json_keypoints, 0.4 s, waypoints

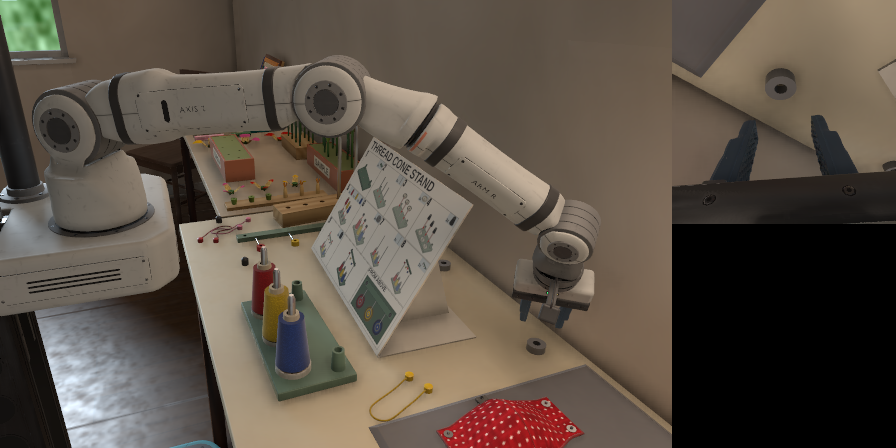R 737 -312 69, 27 34 -90, -78 63 1, 46. Base. Camera 156 -894 576, 31 86 -41, 94 -34 1
{"arm": {"points": [704.9, -353.2, 177.3, 762.3, -332.6, 68.9, 711.1, -291.1, 69.7]}, "base": [0.0, 0.0, 0.000]}

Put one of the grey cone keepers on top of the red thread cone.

{"arm": {"points": [703.4, -352.3, 125.0, 761.9, -333.6, 16.8, 711.7, -290.9, 17.1]}, "base": [0.1, 0.0, 0.000]}
